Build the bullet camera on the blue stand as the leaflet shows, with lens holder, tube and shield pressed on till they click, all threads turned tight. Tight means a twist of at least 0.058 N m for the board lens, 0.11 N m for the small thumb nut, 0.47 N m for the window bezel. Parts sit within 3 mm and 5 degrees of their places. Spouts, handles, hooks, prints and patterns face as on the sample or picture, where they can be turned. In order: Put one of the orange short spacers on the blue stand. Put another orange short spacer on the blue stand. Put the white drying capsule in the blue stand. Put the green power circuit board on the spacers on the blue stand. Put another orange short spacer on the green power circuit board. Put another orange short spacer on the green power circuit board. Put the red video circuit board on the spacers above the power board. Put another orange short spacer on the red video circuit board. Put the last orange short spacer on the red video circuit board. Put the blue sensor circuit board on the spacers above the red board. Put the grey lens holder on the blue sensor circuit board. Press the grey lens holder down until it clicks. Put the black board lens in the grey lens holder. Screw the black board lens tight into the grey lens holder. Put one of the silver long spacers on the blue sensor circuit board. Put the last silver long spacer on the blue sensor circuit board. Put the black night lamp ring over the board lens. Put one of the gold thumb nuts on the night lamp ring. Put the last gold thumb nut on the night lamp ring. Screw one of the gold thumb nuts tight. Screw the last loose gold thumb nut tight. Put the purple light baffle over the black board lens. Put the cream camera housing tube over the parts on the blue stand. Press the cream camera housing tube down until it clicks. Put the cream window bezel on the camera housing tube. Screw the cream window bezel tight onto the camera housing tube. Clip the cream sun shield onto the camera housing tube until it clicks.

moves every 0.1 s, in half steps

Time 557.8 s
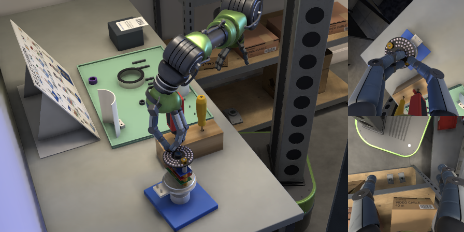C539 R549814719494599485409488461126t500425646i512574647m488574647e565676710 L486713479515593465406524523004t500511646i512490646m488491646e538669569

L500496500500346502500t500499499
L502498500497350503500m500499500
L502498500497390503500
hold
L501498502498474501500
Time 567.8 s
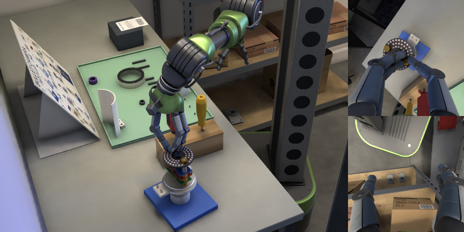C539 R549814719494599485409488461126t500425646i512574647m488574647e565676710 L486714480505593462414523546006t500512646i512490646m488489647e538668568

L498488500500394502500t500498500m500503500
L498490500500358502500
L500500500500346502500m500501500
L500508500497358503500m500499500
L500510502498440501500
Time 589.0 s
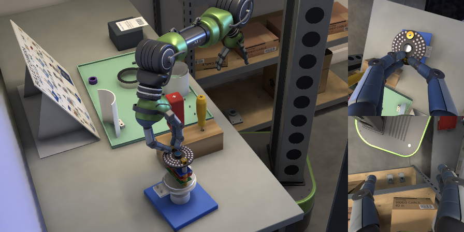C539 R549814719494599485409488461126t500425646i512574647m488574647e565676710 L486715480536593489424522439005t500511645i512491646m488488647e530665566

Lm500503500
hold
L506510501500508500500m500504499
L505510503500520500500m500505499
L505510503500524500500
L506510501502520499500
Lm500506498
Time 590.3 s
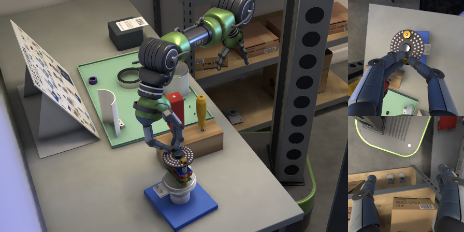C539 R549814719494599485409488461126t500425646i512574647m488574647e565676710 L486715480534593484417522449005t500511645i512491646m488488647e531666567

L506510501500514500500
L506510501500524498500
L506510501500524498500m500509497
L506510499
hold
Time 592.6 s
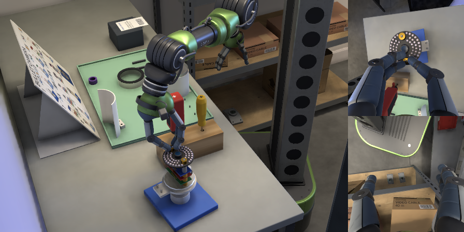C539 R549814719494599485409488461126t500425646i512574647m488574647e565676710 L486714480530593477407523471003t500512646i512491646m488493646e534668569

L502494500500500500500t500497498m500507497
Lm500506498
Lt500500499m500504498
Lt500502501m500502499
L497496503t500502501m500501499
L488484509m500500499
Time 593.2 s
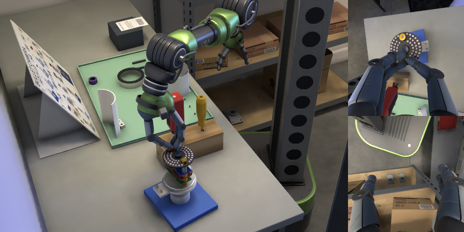C539 R549814719494599485409488461126t500425646i512574647m488574647e565676710 L486713480530593477407523471001t500510645i512491646m488495645e534668569

L472470522501502502500t500504500i500496500m500495500
L448462547503510505500t500513500i500487500m500483502
L425464573505520505500t500518500i500481500m500477502
L414472597507528506500
L410478612507532506500
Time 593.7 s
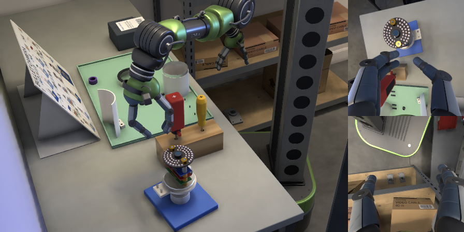C539 R549814719494599485409488461126t500425646i512574647m488574647e565676710 L475707489526594477404521479034t500526646i512475646m488476646e531668572

L414488622508534508500
L419494625508536508500
L426502631511536507500
L430506632511536507500
L436512635511534505500
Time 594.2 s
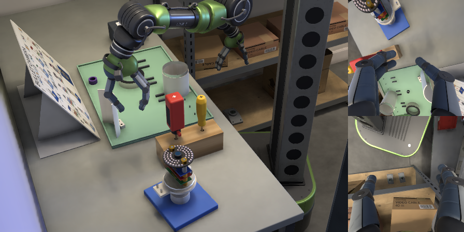C539 R549814719494599485409488461126t500425646i512574647m488574647e565676710 L459706512517596477402517502041t500529646i512471646m488472646e531670581

L438516635511534505500
L441522636509532504500
L443524637509532504500
L446530635509530504500
L448534636511530505500
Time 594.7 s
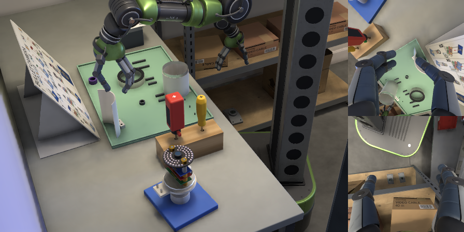C539 R549814719494599485409488461126t500425646i512574647m488574647e565676710 L445711542508598481405514528041t500529646i512471646m488472646e531672589

L448538634512528503500
L450540634512528503500
L450544634512526503500
L451546632510526502500
L451550632510524502500
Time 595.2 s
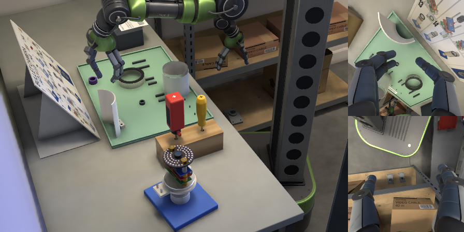C539 R549814719494599485409488461126t500425646i512574647m488574647e565676710 L434720569504599487412510546041t500529646i512471646m488472646e530672594

L449554630510524502500
L450558628510522500500
L448560625510520500500
L447564621510518500500
L446568619510518500500
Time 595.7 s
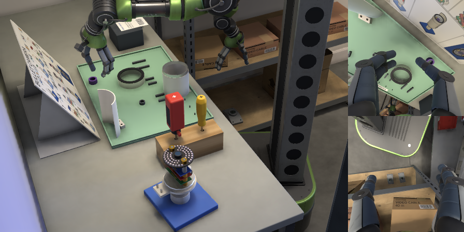C539 R549814719494599485409488461126t500425646i512574647m488574647e565676710 L423732595502600492420507560041t500529646i512471646m488472646e522670598

L445570612510516500500
L447570603510514500500
L454562582508512502500
L466550558506512501500
L480530532
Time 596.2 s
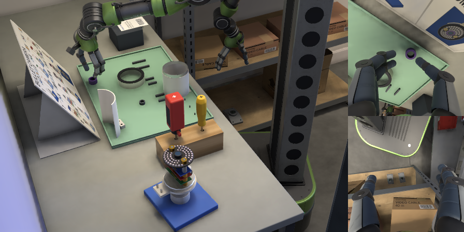C539 R549814719494599485409488461126t500425646i512574647m488574647e565676710 L413746614502600498427503568041t500529646i512471646m488472646e507663603

L492514515
hold
L502500500
hold
hold
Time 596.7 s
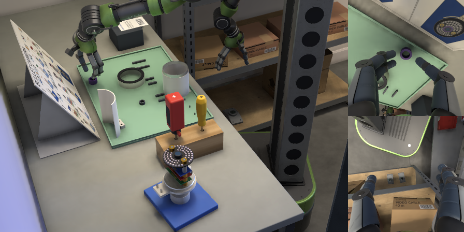C539 R549814719494599485409488461126t500425646i512574647m488574647e565676710 L412748616502600499428503569041t500529646i512471646m488472646e504661603

hold
hold
hold
L503498497
hold
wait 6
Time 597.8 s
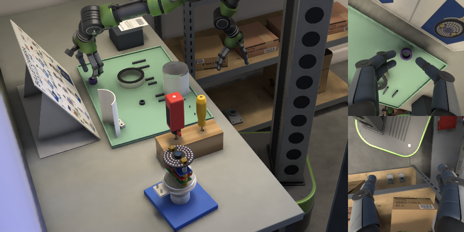C539 R549814719494599485409488461126t500425646i512574647m488574647e565676710 L412748616502600499428502569041t500529646i512471646m488472646e504661603

L501512502
L503526505
L503532507
L503530505
L503524503
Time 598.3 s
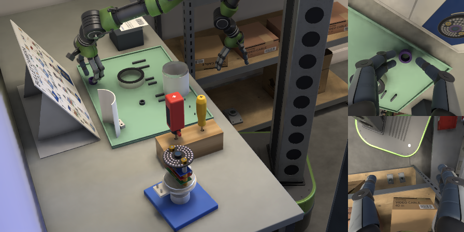C539 R549814719494599485409488461126t500425646i512574647m488574647e565676710 L412753616502600498428503569041t500529646i512471646m488472646e502659603

L504520501
L504514501
hold
hold
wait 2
Lt500495500i500504500m500504500
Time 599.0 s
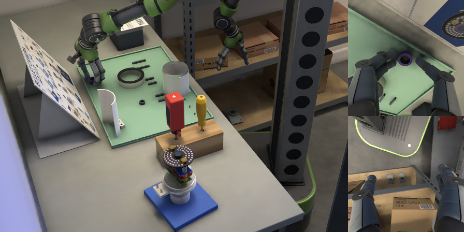C539 R549814719494599485409488461126t500425646i512574647m488574647e565676710 L412755617502600499428503569041t500529646i512471646m488472646e499657604

hold
Lt500495500i500504500m500504500
Lt500495500i500504500m500504500
Lt500495500i500504500m500504500
Lt500495500i500504500m500504500
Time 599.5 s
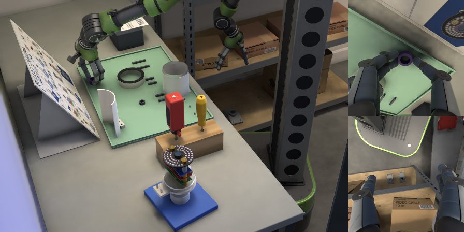C539 R549814719494599485409488461126t500425646i512574647m488574647e565676710 L412755617502600499428502569028t500522646i512477646m488477646e499657604

Lt500495500i500504500m500504500
Lt500498500i500504500m500504500
Li500501500m500501500
Lt500495498i500503499m500502499
Li500502499
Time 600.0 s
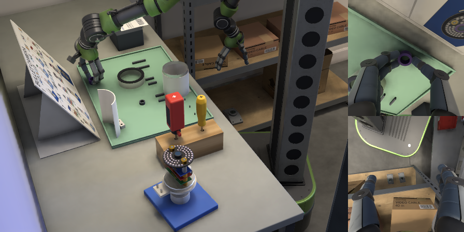C539 R549814719494599485409488461126t500425646i512574647m488574647e565676710 L412755617502600499428502569023t500519646i512479647m488480646e499657604

Lt500494498i500504499m500503499
Lm500504499
hold
Lt500496499
hold
L502494499
L502478499500498500500
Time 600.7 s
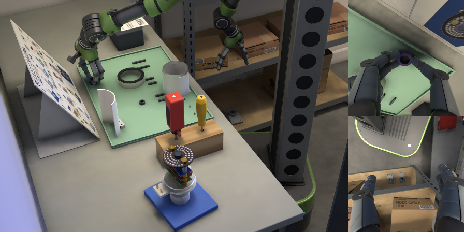C539 R549814719494599485409488461126t500425646i512574647m488574647e565676710 L412755617502600499428502569022t500519645i512479646m488480646e499658604

L505458495500494500500
L518434477500486500500
L533414454500480500500
L547406429500474500500
L554406408500472500500
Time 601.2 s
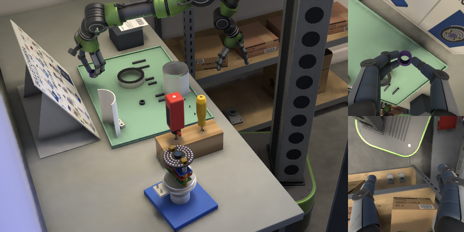C539 R549814719494599485409488461126t500425646i512574647m488574647e565676710 L415743611502600499422502562022t500519645i512479646m488480646e512666602

L556412392500470500500
L556420382500472500500
L555426377498472500500
L554432373499472498500
L555438371499474498500
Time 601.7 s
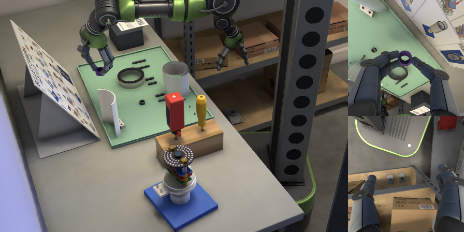C539 R549814719494599485409488461126t500425646i512574647m488574647e565676710 L426727588502600499411502545022t500519645i512479646m488480646e526671596

L553442369500474498500
L553448369500474500500
L554450367498474500500
L556454367498474500500
L558456366498474500500
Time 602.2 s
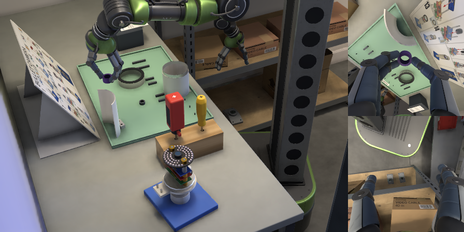C539 R549814719494599485409488461126t500425646i512574647m488574647e565676710 L437716561502600500404502528022t500519645i512479646m488480646e531672591

L558460366500474500500
L561462364498474500500
L562466365499476498500
L566470366499476498500
L570474366500476500500
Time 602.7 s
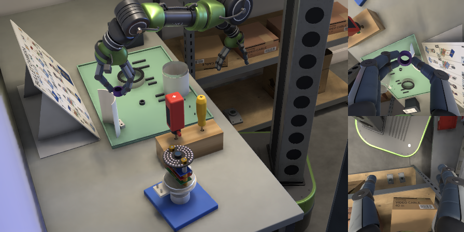C539 R549814719494599485409488461126t500425646i512574647m488574647e565676710 L448709533502600500401502511022t500519645i512479646m488480646e531671583

L572476369500474500500
L576480370498474500500
L577480372498476500500
L583484374498476500500
L586488376500476500500
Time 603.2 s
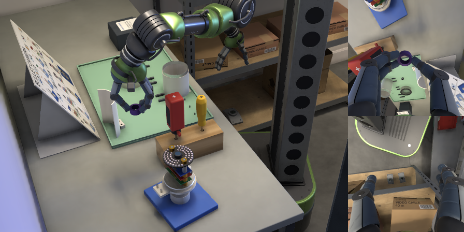C539 R549814719494599485409488461126t500425646i512574647m488574647e565676710 L463705506502600501400502493022t500519645i512479646m488480646e533669573

L592490380498476500500
L595494383498478500500
L598498389498480500500
L596502397498482500500
L583504419500486500500
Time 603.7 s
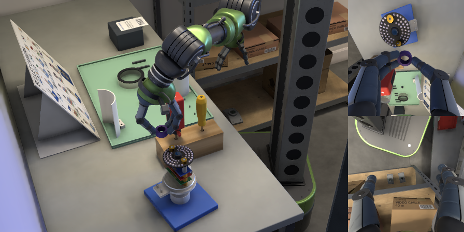C539 R549814719494599485409488461126t500425646i512574647m488574647e565676710 L482705483502600501402502478022t500519645i512479646m488480646e536665562

L565506441500490500500
L541504466
hold
hold
L503498503498500500500
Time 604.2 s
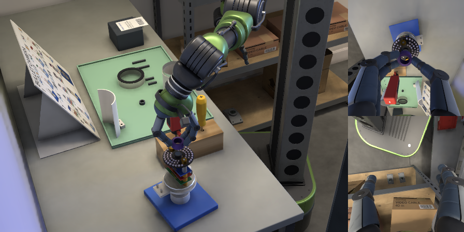C539 R549814719494599485409488461126t500425646i512574647m488574647e565676710 L490706474502600501403502474022t500519645i512479646m488480646e538663557

L501498502
hold
hold
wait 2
L503498505
hold
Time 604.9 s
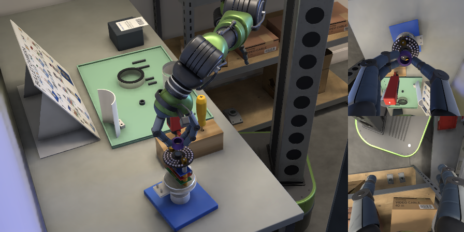C539 R549814719494599485409488461126t500425646i512574647m488574647e565676710 L490706475502600501403502474022t500519645i512479646m488480646e538663558

hold
hold
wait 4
L500508502500500498500
L500520502499500498500
L498528501499500496500
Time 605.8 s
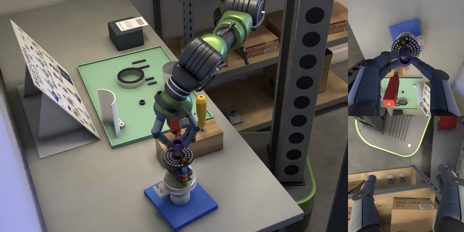C539 R549814719494599485409488461126t500425646i512574647m488574647e565676710 L490708475503600500404503474022t500519645i512479646m488480646e538663558

L500530502
L500524502499500498500
L501518502
L501514502
L501512502
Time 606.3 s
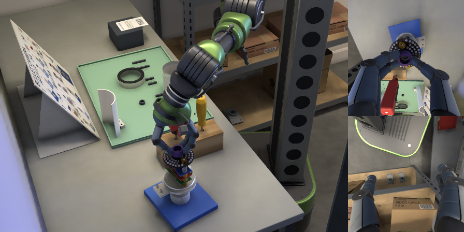C539 R549814719494599485409488461126t500425646i512574647m488574647e565676710 L489713475505600500404504474022t500519645i512479646m488480646e538664559

L501510502
L501510502t500497500m500503500
Lt500499500i500501500m500501500
Lt500501500i500499500m500499500
Lt500502500i500497500m500498500
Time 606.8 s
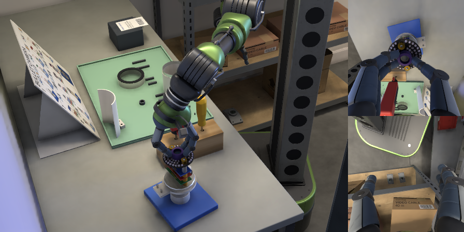C539 R549814719494599485409488461126t500425646i512574647m488574647e565676710 L489714475505600500404504474024t500520646i512478647m488479647e538664559

Lt500503500i500496500m500496500
Lt500504500i500495500m500495500
Lt500505500i500497500m500497500
Li500499500
Li500501500
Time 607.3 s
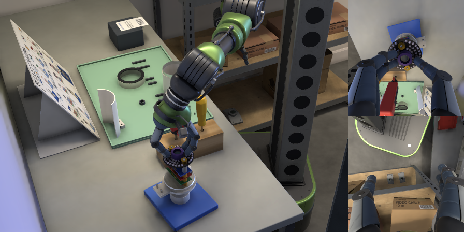C539 R549814719494599485409488461126t500425646i512574647m488574647e565676710 L489714475505600500404504474034t500526646i512474647m488475647e538664559

hold
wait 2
L503474503
L502448509500504500500
L503420530500512500500
L503406558500520500500t500504500i500497500m500496500
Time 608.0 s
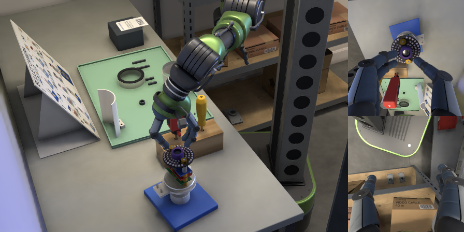C539 R549814719494599485409488461126t500425646i512574647m488574647e565676710 L489706477504600500403504477034t500526646i512475647m488475647e538664559

L504408589500528500500t500512500i500488500m500488500
L502418613500534500500t500520500i500480500m500480500
L501434630502538500500t500525500i500475500m500475500
L500448640502540500500t500525500i500475500m500475500
L499462644502542500500t500517499
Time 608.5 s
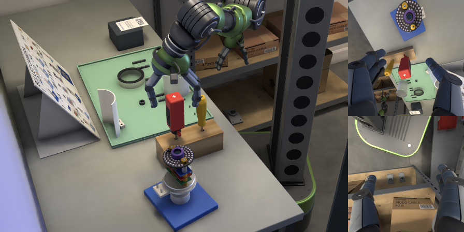C539 R549814719494599485409488461126t500425646i512574647m488574647e565676710 L489692500504600498400504501093t500556646i512446647m488446647e540669570

L497472645502542500500
L494484647502542500500
L494494649502544500500
L492506650504546501500
L492516648504546501500
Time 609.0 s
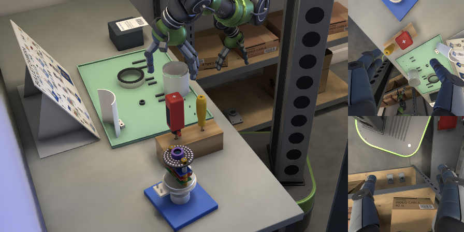C539 R549814719494599485409488461126t500425646i512574647m488574647e565676710 L487690529503600497405503531104t500561645i512441647m488441647e545674586

L493526646504546501500
L493536644502548500500
L494546640502548500500
L495554636502548500500
L496562631504548501500
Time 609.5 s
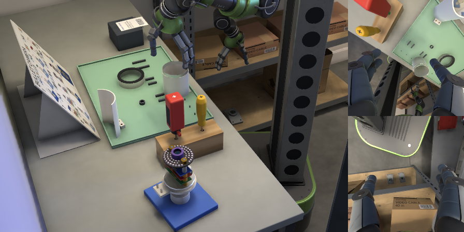C539 R549814719494599485409488461126t500425646i512574647m488574647e565676710 L486698557502600497420503560104t500561645i512441647m488441647e555677601

L499570627504548501500
L502576624504550501500
L503582620502550500500
L506586616502548500500
L509590613502548500500
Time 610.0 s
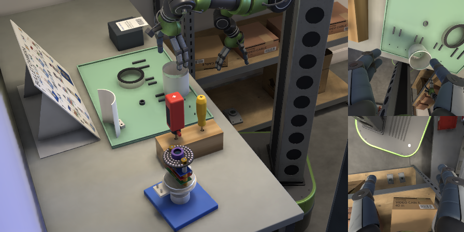C539 R549814719494599485409488461126t500425646i512574647m488574647e565676710 L485713580501600498443503582104t500561645i512440647m488441647e567676609

L512592608502546500500
L514590598502542500500
L513576577501532502500
L512560554501522502500
L507538530
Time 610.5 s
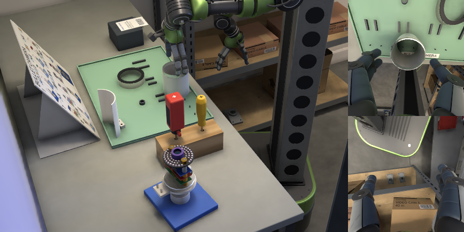C539 R549814719494599485409488461126t500425646i512574647m488574647e565676710 L488730599501600498468502595104t500561645i512440647m488441647e575675608

L505520514502506500500
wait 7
L500500498
hold
hold
hold
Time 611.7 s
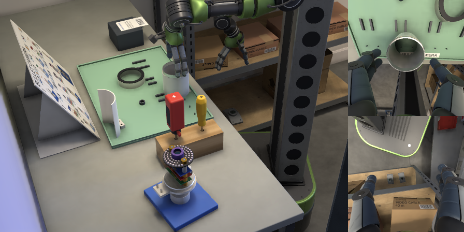C539 R549814719494599485409488461126t500425646i512574647m488574647e565676710 L488732599500600499469501595104t500561645i512440647m488441647e576674608

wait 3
L500514500
L500526500
L500532500
L502530500
L502526500
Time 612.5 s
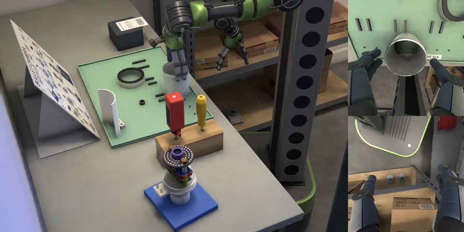C539 R549814719494599485409488461126t500425646i512574647m488574647e565676710 L488736599501600499469501595104t500561645i512440647m488441647e575675608

L502524500
hold
hold
hold
hold
Lt500495500i500504500m500504500
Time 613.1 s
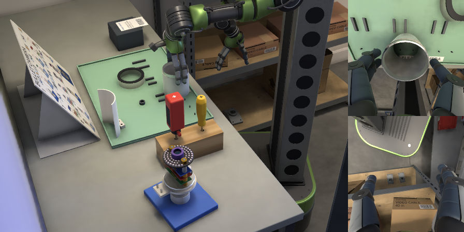C539 R549814719494599485409488461126t500425646i512574647m488574647e565676710 L488740599500600499469501595104t500561645i512441647m488441647e575675608

hold
Lt500495500
Lt500495500i500504500m500504500
Lt500495500i500504500m500504500
Lt500495500i500504500
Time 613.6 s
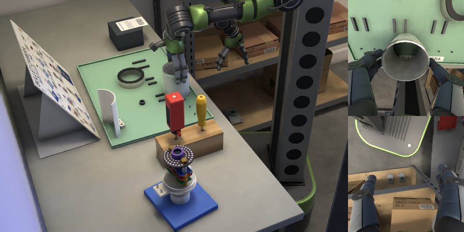C539 R549814719494599485409488461126t500425646i512574647m488574647e565676710 L488739599500600499469501595089t500553645i512447647m488447647e575675608

Lt500495500i500504500m500504500
Lt500495500i500504500m500504500
Lt500499500i500504500m500504500
Lt500499500i500501500m500500499
Lt500488500i500508500m500508500
Lt500476498i500516500m500516500
Lt500469496i500523499m500522499
Lm500522499
Lt500470495i500526498m500525498
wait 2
L500482498
